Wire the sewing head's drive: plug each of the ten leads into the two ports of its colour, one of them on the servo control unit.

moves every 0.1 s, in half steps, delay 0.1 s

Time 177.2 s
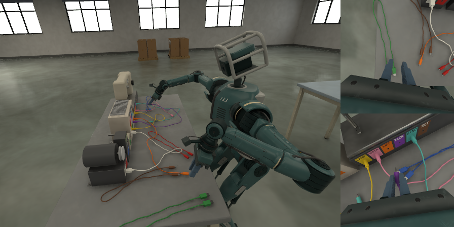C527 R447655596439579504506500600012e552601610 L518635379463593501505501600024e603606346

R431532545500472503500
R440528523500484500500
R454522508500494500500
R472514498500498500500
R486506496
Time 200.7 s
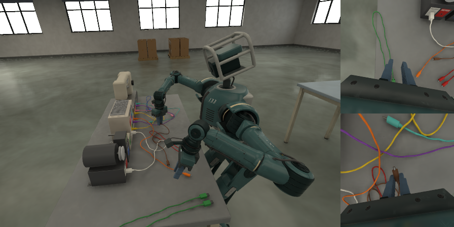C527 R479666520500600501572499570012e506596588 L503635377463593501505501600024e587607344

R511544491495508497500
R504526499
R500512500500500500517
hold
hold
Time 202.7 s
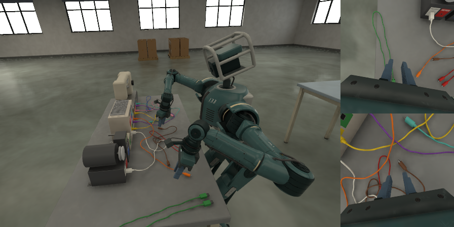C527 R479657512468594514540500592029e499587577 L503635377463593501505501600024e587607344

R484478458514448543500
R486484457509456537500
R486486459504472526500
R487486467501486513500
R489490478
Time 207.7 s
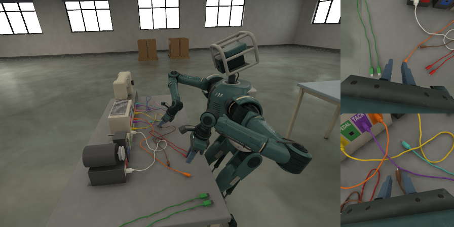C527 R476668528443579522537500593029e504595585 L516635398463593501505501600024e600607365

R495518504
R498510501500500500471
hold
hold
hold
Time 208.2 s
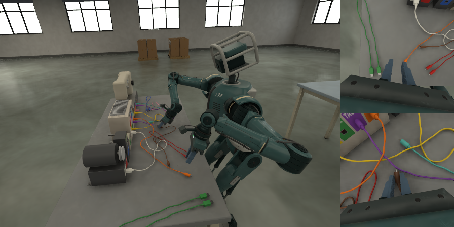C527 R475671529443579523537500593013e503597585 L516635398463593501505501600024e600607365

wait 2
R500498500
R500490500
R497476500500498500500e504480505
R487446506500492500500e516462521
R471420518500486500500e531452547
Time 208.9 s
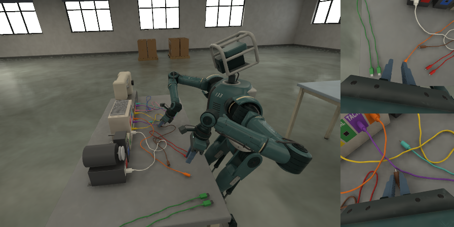C527 R474667529442579522536500593012e505592587 L516635398463593501505501600024e600607365

R446416532500474500500e548458572
R422424545500462500500e559472582
R409442554500456500500e561490582
R406456554500456500500
R409466548501462502500
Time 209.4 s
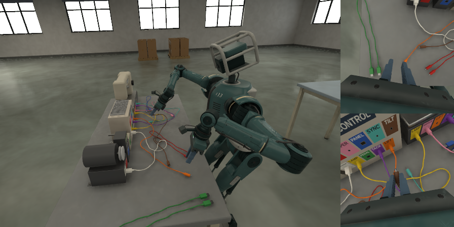C527 R458648538439579506510500599012e517586603 L516635398463593501505501600024e600607365

R415474537501472502500
R431490521501484502500
R449502505501492502500
R469506498
R487506498
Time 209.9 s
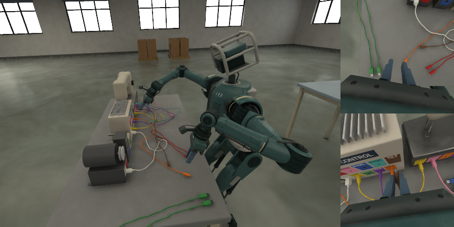C527 R437644546439579493487500599012e519588606 L516635398463593501505501600024e600607365

R497502500
hold
hold
R497502500502500493500e495490491
R496504498501500486500e490486482
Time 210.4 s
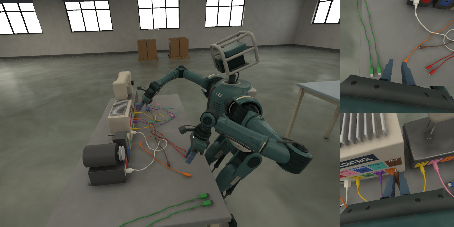C527 R436644546439579493487499599012e518589606 L516635398463593501505501600024e600607365

R493502498501500483500
R492502499502502485500
R487502498502502485500
R485502498502500485500
R487500498502500490500
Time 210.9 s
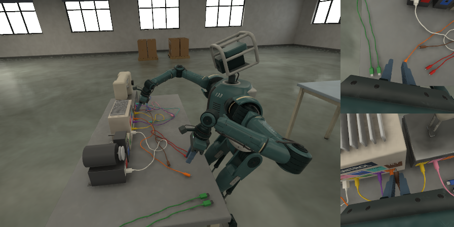C527 R433645546452587495488499599012e514586600 L516635398463593501505501600024e600607365

R490498498
R489500499
R486500499
R485500498
R483500499
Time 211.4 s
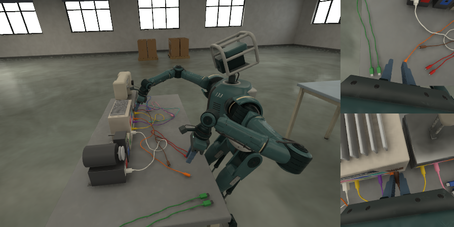C527 R430645545455589496488499599012e512587596 L516635398463593501505501600024e600607365

R480502499
R479502497
R476502497
R470502497
hold
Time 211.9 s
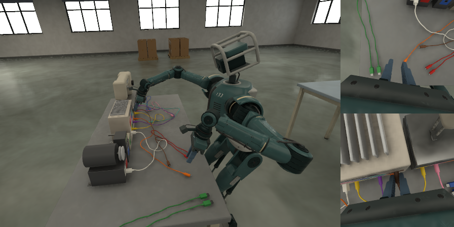C527 R429645545456590496488499599012e511587595 L517635398462593501505501600024e600607365

R472502498
R484502500
R496502501
R497502500
hold
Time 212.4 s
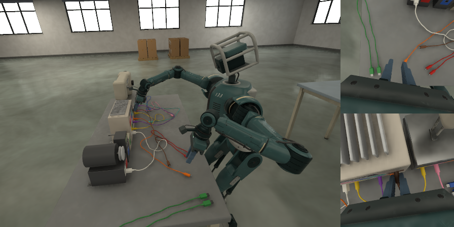C527 R429645545455589496488499599012e511587595 L516635398463593501505501600024e600607365

R496500498
hold
R497500500498500501517
hold
hold
hold
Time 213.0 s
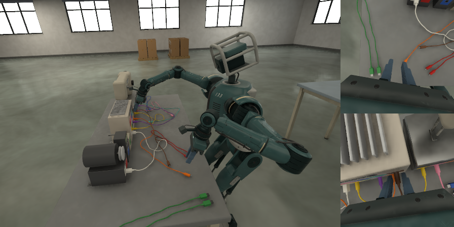C527 R429645545455589495488500599028e511587596 L516635398463593501505501600024e600607365

hold
R504494499
R514482498
R536460490501494502500
R559444480500488503500
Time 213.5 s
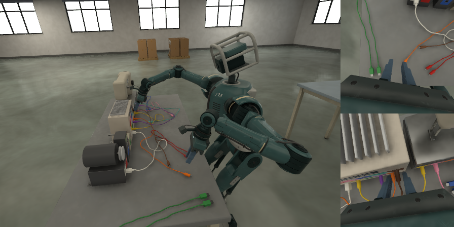C527 R431642545454589495488499599029e512586597 L516635398463593501505501600024e600607365

R577434467498480504500
R585434454498472504500e535468528
R587438442500466506500
R588446433498464504500
R585456427497460505500
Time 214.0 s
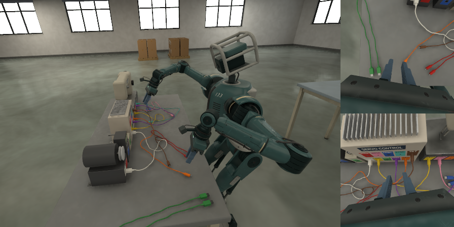C527 R453625533452586483464499593029e521579604 L516635398463593501505501600024e600607365

R580464421495456507500
R573474414495454507500
R567482406494452505500e487488479
R563492402494452505500
R556500400494452505500
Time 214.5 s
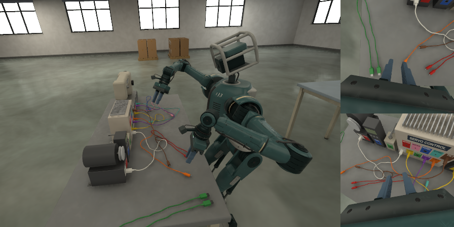C527 R475617507461582458426499567029e520575602 L516635398463593501505501600024e600607365

R549512398493450504500
R543520398491450502500
R536530399490452504500e458520444
R532538400490452504500
R526548402491454502500
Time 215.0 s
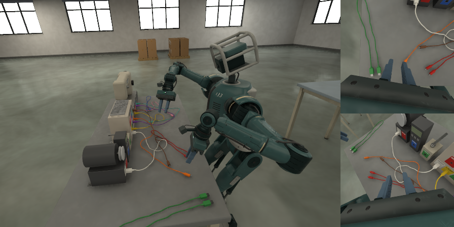C527 R486622482480577440405499531029e511578591 L516635398463593501505501600024e600607365

R520558405491456502500
R513568409492458499500
R507576414492460499500
R501584419493464501500
R498590428494468500500
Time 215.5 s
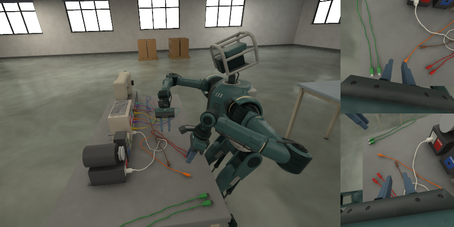C527 R491640456506572431400500491029e499595571 L516635398463593501505501600024e600607365

R495588440496474498500
R496582453496482498500
R498564467497490500500
R498546480498496501500
R498528491
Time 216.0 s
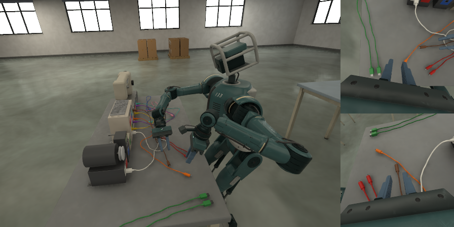C527 R490660442520570431404500472029e498615554 L516635398463593501505501600024e600607365

R500514497
R500504500
hold
hold
R505502490500500500494
R510506478
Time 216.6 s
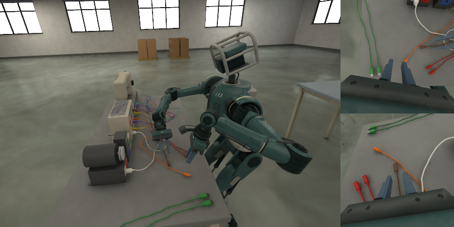C527 R490663442520570431404500472029e498617552 L516635398463593501505501600024e600607365

R516514464500498500500
R520522456
R515530463
R509534476
R505526490500500500500
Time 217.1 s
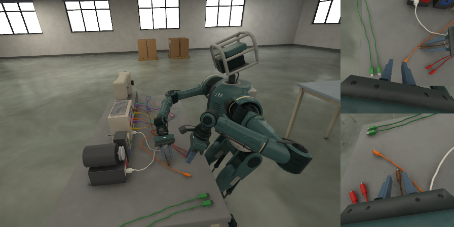C527 R494668433521570431404500471026e500620544 L516635398463593501505501600024e600607365

R502514499
hold
hold
R500506500500500500476
hold
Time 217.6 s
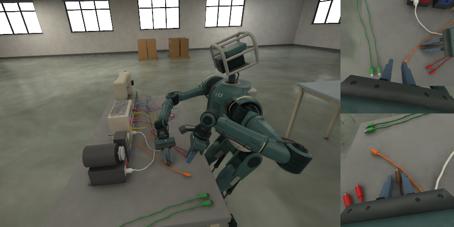C527 R495671432521569431404500471024e500622542 L516635398463593501505501600024e600607365

hold
hold
hold
hold
R498500501503500500500
R503492503
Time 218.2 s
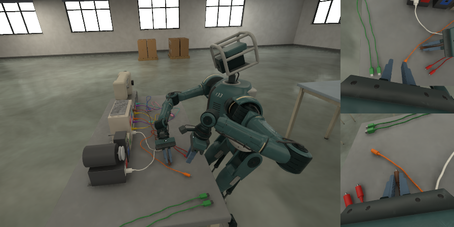C527 R495671432521569431404500471012e500622542 L516635398463593501505501600024e600607365

R519476507504494502500
R537462515504488502500e492464512
R555464523504482502500
R567474531501476502500
R574482536500472500500
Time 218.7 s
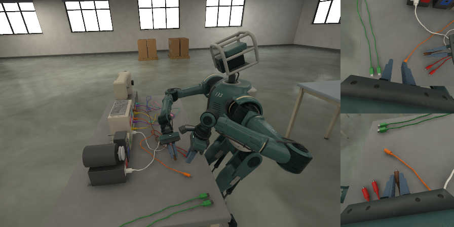C527 R507664437528572437409499459012e498615546 L516635398463593501505501600024e600607365

R574488539502472499500
R574494542502474499500
R571498541500474500500
R564502539500476500500
R556502533502480499500
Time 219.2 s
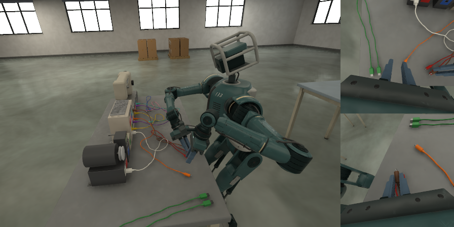C527 R526662448543572445422499438012e498616553 L516635398463593501505501600024e600607365

R541502525502486499500
R529502517500490500500
R516502510500494500500
R507500505
hold
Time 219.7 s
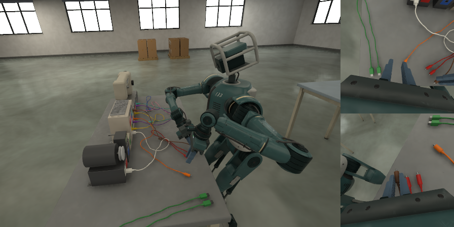C527 R533662452547572450427500431012e498616555 L516635398463593501505501600024e600607365

hold
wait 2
R505502503500498500500
R512504508500496500500
R527510516500492500500
R541512522500486500500
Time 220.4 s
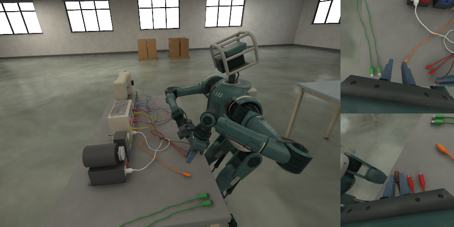C527 R536663454549572451429500429012e498617555 L516635398463593501505501600024e600607365

R546514528500484500500e501506504
R545514527500484500500e500502506
R537510524500486500500
R526506517502490499500
R516504510502494499500
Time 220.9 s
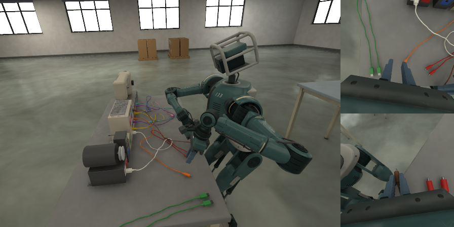C527 R546666461555572458439500421012e498618557 L516635398463593501505501600024e600607365

R510502505
hold
hold
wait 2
R497496500
R495486497500502500500
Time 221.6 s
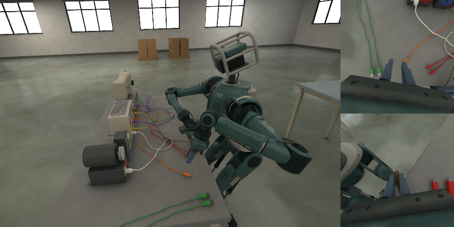C527 R548666461556572459440501420012e498618557 L516635398463593501505501600024e600607365

R488466495500504500500
R480446496500506500500
R472432495498508501500
R469424495500510500500
R466420495500510500500
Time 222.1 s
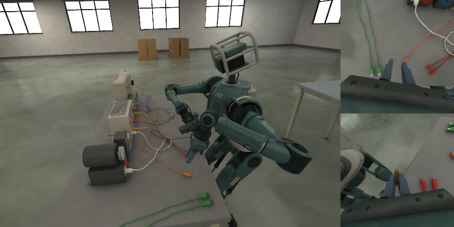C527 R541651460552572455435500424012e497610559 L516635398463593501505501600024e600607365

R463420495499512498500
R463422498499512498500
R462422499500512500500
R463422500500512500500e504452510
R463422503500512500500
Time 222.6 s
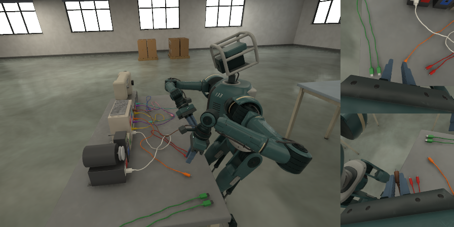C527 R532632460548572450428500431012e498602561 L516635398463593501505501600024e600607365

R461424505500512500500
R464426505500512500500
R468434506500510500500
R473442508500510500500
R480456507500508500500
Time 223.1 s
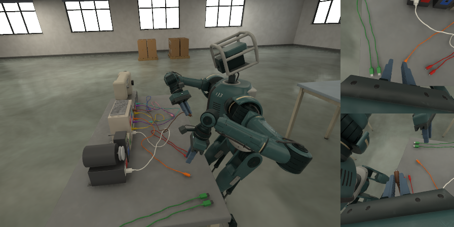C527 R522612461542572445421500439012e499591564 L516635398463593501505501600024e600607365

R487470506500504500500
R493484504500502500500
R496494501
hold
R500500500
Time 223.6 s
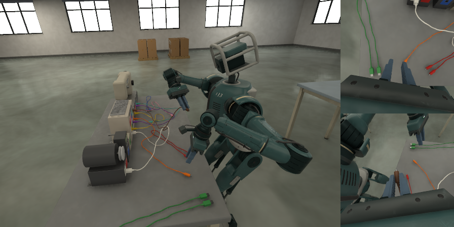C527 R520606462540572444419500442012e500587565 L516635398463593501505501600024e600607365

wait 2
R500494500
R500486497499502498500
R500468494495502497500
R499450490493502495500
R498436489493502495500
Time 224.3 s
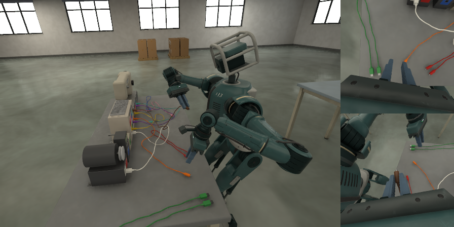C527 R520602462541571442418500443012e500587565 L516635398463593501505501600024e600607365

R498428486490504495500
R498426486490504495500e508470488
R499424487492502494500
R499426487492502494500
R498428486489502494500
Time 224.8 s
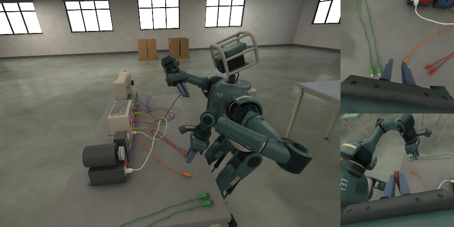C527 R519581458543563436417500445012e502578560 L516635398463593501505501600024e600607365

R498434489490502495500
R499442490493502495500
R501456492495502497500
R499470493496502498500
R499484496
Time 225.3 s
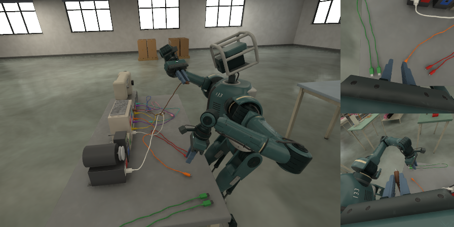C527 R519567455544557431416500446012e504574557 L516635398463593501505501600024e600607365

R499492498499500498500
hold
hold
hold
R502500499499500498500
R503500495495500497500
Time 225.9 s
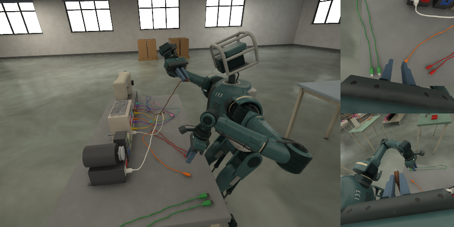C527 R518564454544556430415500447012e504574556 L516635398463593501505501600024e600607365

R505498488489500494500
R507494478484500490500
R510492469480500486500
R512492463477500486500
R514490458477500486500
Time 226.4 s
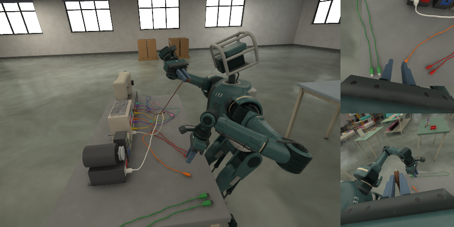C527 R520563450548544424415500447012e502579555 L516635398463593501505501600024e600607365

R515488457480500486500
R514488461484500490500
R512490465488500492500
R510492472490500495500
R507494481493500495500
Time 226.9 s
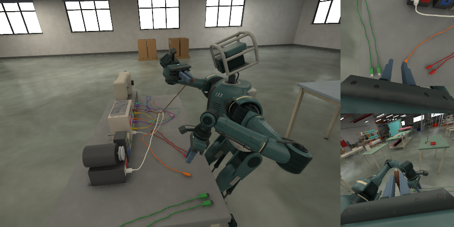C527 R524560439552525418416500446012e500586548 L516635398463593501505501600024e600607365

R504496489
hold
R500498497
R502498499
hold
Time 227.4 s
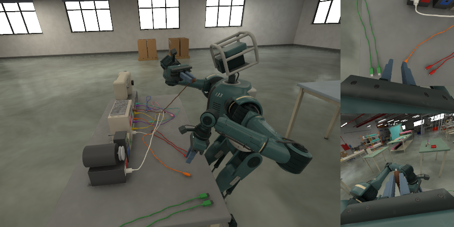C527 R525560436552521418416500446012e500587546 L516635398463593501505501600024e600607365

hold
R503494495499500498500
R509488489
R517480483497500500500
R520476480
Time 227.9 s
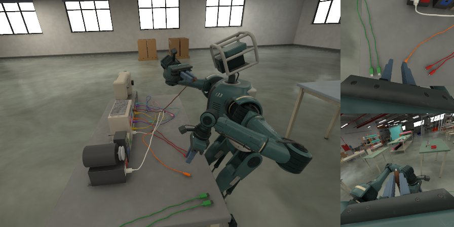C527 R525558435553521418416500446012e500586545 L516635398463593501505501600024e600607365

R515482484499500498500
R508490491
hold
hold
hold
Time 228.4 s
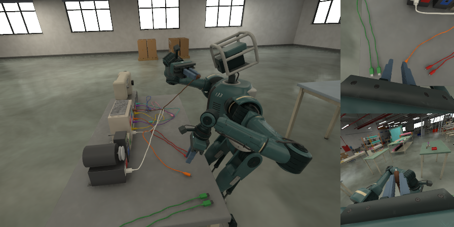C527 R528555432553520417416500446012e502583541 L516635398463593501505501600024e600607365

hold
hold
R505494496
R511488491
R517482485
R517480483
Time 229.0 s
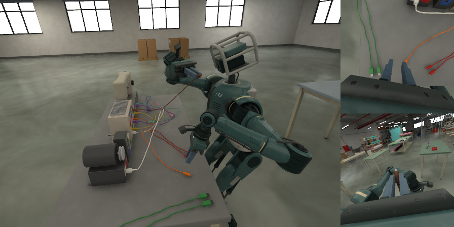C527 R530553430553520417416500446012e503581539 L516635398463593501505501600024e600607365

R512484487
R508492493
hold
hold
hold
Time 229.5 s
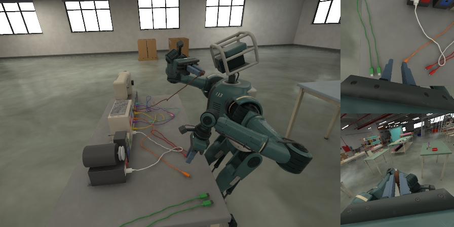C527 R532550428553519417416500446012e504579538 L516635398463593501505501600024e600607365

hold
hold
hold
hold
hold
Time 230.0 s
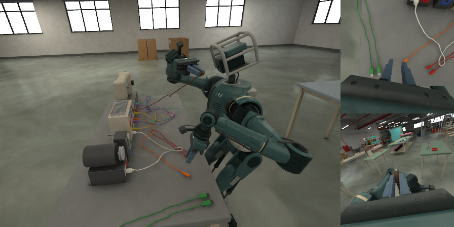C527 R532551428553519417416500446012e504580538 L516635398463593501505501600024e600607365

hold
hold
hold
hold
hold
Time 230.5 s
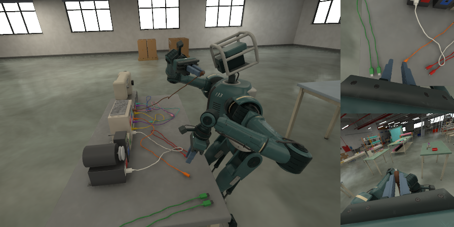C527 R532551428553519417416500446012e504580538 L516635398463593501505501600024e600607365

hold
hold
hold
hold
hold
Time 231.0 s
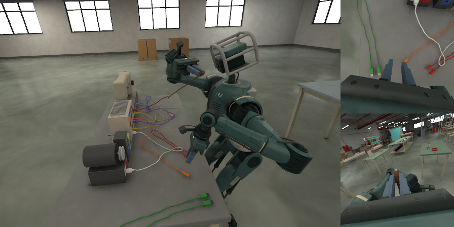C527 R532551428553519417416500446012e504580538 L516635398463593501505501600024e600607365

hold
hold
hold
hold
R495500507
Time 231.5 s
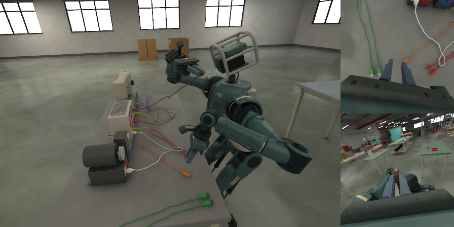C527 R532550428553519417416500446012e504580538 L516635398463593501505501600024e600607365

R490504519e496500525
R476514548500504500500e487508554
R463524576501508502500
R451536596503512503500
R448544604505516503500
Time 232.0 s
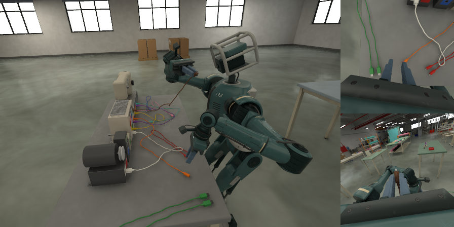C527 R525554441549520415413500450012e501582549 L516635398463593501505501600024e600607365

R448548607507520502500
R449552609507522502500
R451554607508524503500
R451556605508526503500
R452556603510528502500
